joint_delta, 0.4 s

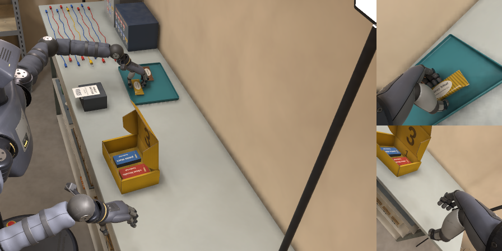R joints 70 93 -54 110 107 -64 -15, 456 -402 163, 7 5 -100, 84 54 9, 64, tips 15 7 124, 21 86 125, 4 86 125, -12 87 122, -27 85 110. L joints 77 80 -82 80 82 -48 11, 560 567 19, 0 0 -100, -99 -15 0, 47, tips 15 -16 124, 21 -77 125, 4 -78 126, -12 -78 122, -27 -79 109. Torso joints 615. Base. Camera 460 -1221 1260, 17 75 -64, 99 -13 10

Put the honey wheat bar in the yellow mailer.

R500500500500500500500499t500500500i500500500m500500500r500500500l500502499 L500500500500500500500477t500494500i500508500m500510500r500509500l500509500 B500500500
